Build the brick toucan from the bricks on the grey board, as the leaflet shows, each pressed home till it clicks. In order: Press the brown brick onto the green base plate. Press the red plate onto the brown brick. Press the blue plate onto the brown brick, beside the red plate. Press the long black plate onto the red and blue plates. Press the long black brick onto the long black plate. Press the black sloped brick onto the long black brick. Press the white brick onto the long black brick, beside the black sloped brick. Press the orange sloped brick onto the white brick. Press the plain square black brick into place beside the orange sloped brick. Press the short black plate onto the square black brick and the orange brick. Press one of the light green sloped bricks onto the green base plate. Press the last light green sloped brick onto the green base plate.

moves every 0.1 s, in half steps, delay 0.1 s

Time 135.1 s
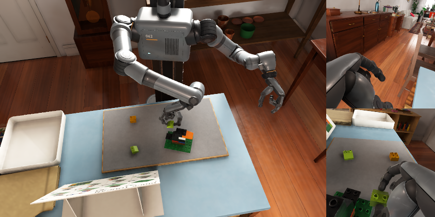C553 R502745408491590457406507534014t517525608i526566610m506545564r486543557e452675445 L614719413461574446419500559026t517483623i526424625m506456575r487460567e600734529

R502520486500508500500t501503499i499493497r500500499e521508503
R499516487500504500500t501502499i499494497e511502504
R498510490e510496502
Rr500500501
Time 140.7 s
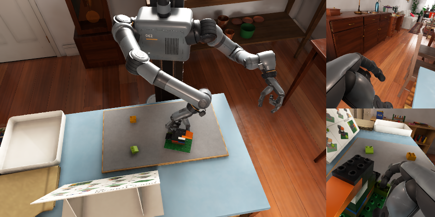C553 R510751400491588454401497512025t518517608i526574607m506544575r487540566e466678448 L614719414461574446419500559026t517483623i526424625m506456575r487460567e600733529

R501534502i500506506
Re495526498
hold
hold
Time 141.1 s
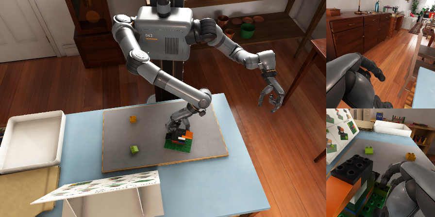C553 R510751401490588453401496512026t518517608i527575608m506544575r487540566e466679449 L614719414461574445419500559026t517483623i526424625m506456575r487460567e600733529

Ri500505506
R502530499
R500520500
R500510500
R500498500i500505506
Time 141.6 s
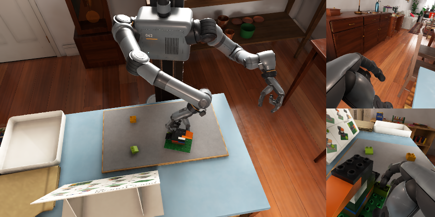C553 R510751401491588454401496512026t518517608i527575609m506544575r487540566e466679448 L614719414461574446419500559026t517483623i526424625m506456575r487460567e600733529

R499490498
R498482496
R497482499i500502500
R498488501i500497496
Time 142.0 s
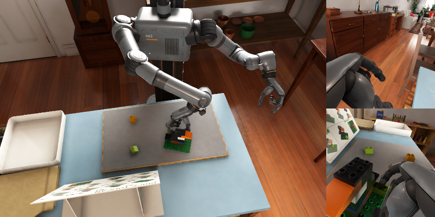C553 R510748401493589455401498512028t518517608i527580614m506544575r487540566e464677448 L614719413461574446419500559026t517483623i526424625m506456575r487460567e600733529

Ri500496495
hold
Ri500498498
hold
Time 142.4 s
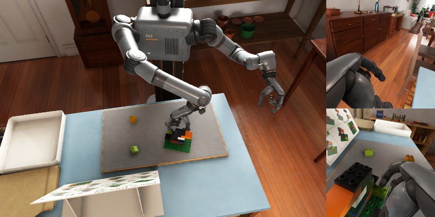C553 R510747401493589455401498512027t518517608i527576610m506544575r487540566e463676448 L614719413461574446419500559026t517483623i526424625m506456575r487460567e600733529

hold
R500502500
hold
R500502500
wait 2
R500496504 L489498494
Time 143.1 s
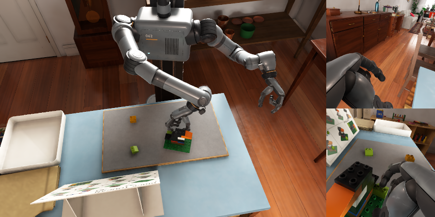C553 R510747401493589455401498512026t518517608i527575609m506544575r487540566e463677448 L614719413461574446419500559026t517483623i526424625m506456575r487460567e600733529

R498492510e498482501 L475498489
R485486516498498501500e486468498 L457496478500504500500
R469480519496496502500e466462494 L439494469501506502500
R445476519496496500500 L421494462501506502500
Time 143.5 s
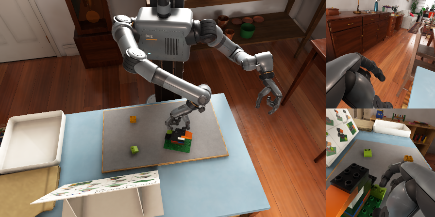C553 R509746403493589454401498511026t518517608i527575609m506544575r487540566e462673447 L609719411460574446420500560026t517483623i526424625m506456575r487460567e600734527

R426474517496494500500e428450492 L409492456501506502500
R412474515494492501500e420436500 L405492452501506502500
R403474514494492501500e415438507 L407492453501508502500
R401476515494492501500 L409492456501508502500
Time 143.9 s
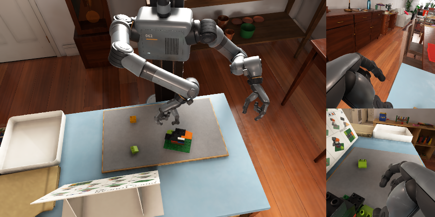C553 R494740406496586450400499506026t518517608i527575609m506544575r487540566e448662446 L590717401457574449423498563026t517483623i526424625m506456575r487460567e603733516

R400476513494492501500 L406492455501508502500
R400474513494492501500 L404492459501508502500
R401476515494492501500 L403494466501508502500
R400476513491492500500 L401498473500508504500
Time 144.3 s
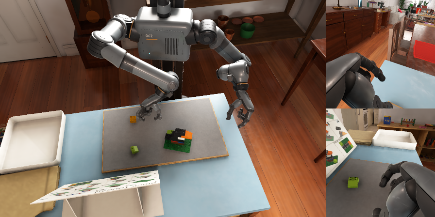C553 R473735409499584446400499500026t518517608i527575609m506544575r487540566e428652450 L570716392453574452426497568026t517483623i526424625m506456575r487460567e604732500

R400474513491492500500 L400500478500508504500
R398474514494492501500 L398500479501508502500e480494432
R398474514494490501500 L396498480501508502500e476492430
R398476514494490501500e402490588 L397498482502508504500
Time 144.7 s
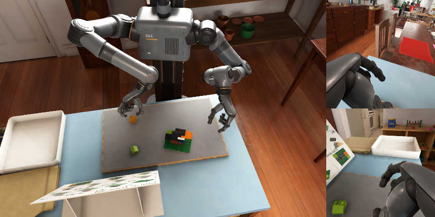C553 R452729412504581441400500493026t518517608i527575609m506544575r487540566e407645462 L548716386449573455430495572026t517483623i526424625m506456575r487460567e601731486

R400476513493492499500 L399500483502508504500
R398474514493494499500 L399500481501510502500
R401474515491492500500 L399500481501510502500
R412478515494492501500 L399500481502508504500
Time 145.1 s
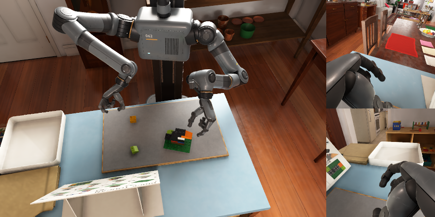C553 R431724415509577437401500486026t518517608i527575609m506544575r487540566e386644484 L526715382445573459435493576026t517483623i526424625m506456575r487460567e592730471

R424482513494494501500 L399502483502508504500e444494447
R444486508 L401512486501508502500e447494456
R467490504497498499500 L406522493501508502500e448502469
R485496500 L410536500502508504500e451510481
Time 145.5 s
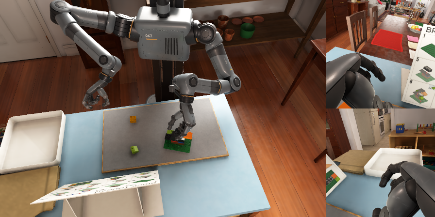C553 R415720418512575435402500481026t518517608i527575609m506544575r487540566e375650507 L503716379441572464440492580026t517483623i526424625m506456575r487460567e580729459

L410546506502508504500e455512488
L410552511501508502500
L413554512499508503500
L414556514499508503500
